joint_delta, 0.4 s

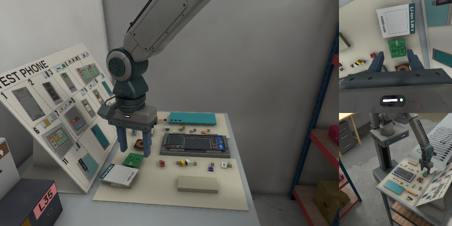R joints 1 56 -2 78 2 46 -96, 676 -21 47, 1 -1 -100, 100 6 1, 57. Torso joints 559. Camera 391 393 390, 37 -82 -44, -91 -41 -1

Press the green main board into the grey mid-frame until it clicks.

R502510511484487506468500
